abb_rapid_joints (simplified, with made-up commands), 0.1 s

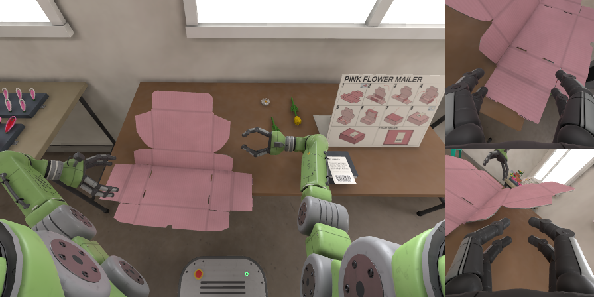R joints 18 3 47 32 120 -117 -13, 568 -91 856, 20 97 -14, 74 -5 67, 30, tips 18 -23 147, 18 23 147, -18 23 147, -18 -23 147. L joints 53 0 75 16 99 -147 35, 432 411 824, 25 -66 -71, -93 -35 1, 120, tips 18 68 147, 18 -68 146, -18 -68 147, -18 68 147. Torso joints 632. Base. Head 0 55. Camera 105 1 1468, 57 0 -82, 0 -100 0
T_ROB_R: MoveAbsJ [17.5,3.0,47.4,31.6,120.1,-116.6,-12.9], v10, fine, tool0;
T_ROB_R: g_MoveTo 29.6;
T_ROB_R: Set_thumb [18.5,-22.8,146.6];
T_ROB_R: Set_index [18.4,22.9,146.9];
T_ROB_R: Set_middle [-18.4,22.6,146.6];
T_ROB_R: Set_ring [-18.4,-22.9,146.6];
T_ROB_L: MoveAbsJ [52.8,-0.4,74.9,15.5,99.0,-146.6,35.3], v10, fine, tool0;
T_ROB_L: g_MoveTo 119.9;
T_ROB_L: Set_thumb [18.4,68.0,146.5];
T_ROB_L: Set_index [18.4,-67.9,146.4];
T_ROB_L: Set_middle [-18.4,-67.7,146.9];
T_ROB_L: Set_ring [-18.4,67.6,146.9];
Set_torso [632.1];
Set_base [0.0,0.0,0.0];
Set_head [-0.1,55.0];

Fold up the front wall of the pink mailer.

T_ROB_R: MoveAbsJ [17.5,2.4,47.9,32.0,120.1,-116.6,-12.8], v30, fine, tool0;
T_ROB_R: g_MoveTo 29.4;
T_ROB_R: Set_thumb [18.5,-22.6,146.2];
T_ROB_R: Set_index [18.4,23.0,146.8];
T_ROB_R: Set_middle [-18.4,22.7,146.5];
T_ROB_R: Set_ring [-18.4,-23.4,146.6];
T_ROB_L: MoveAbsJ [53.0,-0.6,75.1,15.5,99.2,-146.8,35.2], v10, fine, tool0;
T_ROB_L: g_MoveTo 120.0;
T_ROB_L: Set_thumb [18.4,68.1,146.5];
T_ROB_L: Set_index [18.4,-68.5,146.5];
T_ROB_L: Set_middle [-18.4,-67.6,146.9];
T_ROB_L: Set_ring [-18.4,67.1,146.3];
Set_base [-4.1,2.0,-0.1];
